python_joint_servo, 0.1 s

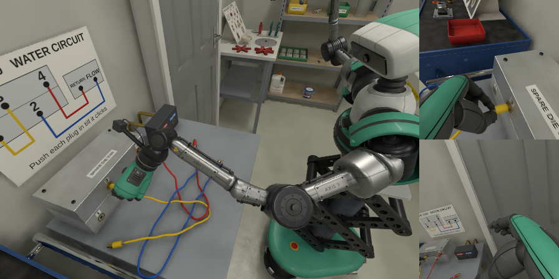R joints 96 65 -18 103 -82 84 -112, 443 -248 472, 24 82 -52, 97 -16 18, 96, tips 15 -12 123, 21 106 124, 4 106 125, -13 107 122, -28 104 102. L joints 79 47 -39 62 25 -84 109, 700 523 104, 61 -8 -79, 10 -98 17, 0, tips 14 -38 124, 16 -56 126, 6 -45 62, -10 -43 56, -22 -42 50. Torso joints 189. Base. Camera 325 718 603, 31 -66 -68, -91 -41 -1
right.servo_j([1.674, 1.127, -0.308, 1.796, -1.430, 1.472, -1.957])
right.gripper.move(0.096)
right.move_thumb(0.015, -0.012, 0.123)
right.move_index(0.021, 0.106, 0.124)
right.move_middle(0.004, 0.106, 0.125)
right.move_ring(-0.013, 0.107, 0.122)
right.move_little(-0.028, 0.104, 0.102)
left.servo_j([1.375, 0.820, -0.683, 1.090, 0.445, -1.465, 1.905])
left.gripper.move(0.000)
left.move_thumb(0.014, -0.038, 0.124)
left.move_index(0.016, -0.056, 0.126)
left.move_middle(0.006, -0.045, 0.062)
left.move_ring(-0.010, -0.043, 0.056)
left.move_little(-0.022, -0.042, 0.050)
torso.move(0.189)
base.move(0.000, 0.000, 0.000)

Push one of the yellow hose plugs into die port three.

right.servo_j([1.673, 1.127, -0.308, 1.795, -1.430, 1.471, -1.958])
left.servo_j([1.361, 0.833, -0.675, 1.116, 0.450, -1.463, 1.912])
left.move_thumb(0.019, -0.065, 0.111)
left.move_index(0.022, -0.027, 0.111)
left.move_middle(0.006, -0.045, 0.063)
left.move_ring(-0.010, -0.042, 0.056)
left.move_little(-0.021, -0.042, 0.051)
base.move(0.001, 0.000, -0.001)
